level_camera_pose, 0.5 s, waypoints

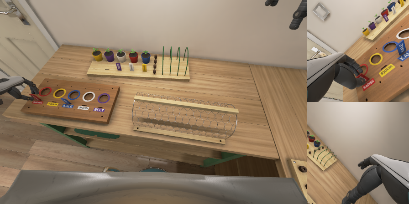R 320 154 362, 0 100 0, 3 0 100, 96, tips 15 -12 123, 21 106 124, 4 106 125. L -533 470 329, 1 100 8, -9 9 -99, 16, tips 15 -31 125, 24 -62 125, 6 -62 126. Base. Head 2 58. Camera 542, 0 85 53, 100 0 0
R580539340500600500503500600096t500500500i500500500m500500500 L367618332501600508491509401016t500500500i500500500m500500500 B500500500 E500500

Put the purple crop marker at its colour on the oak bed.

R580539341 L370610334501600507490508401016t500501500
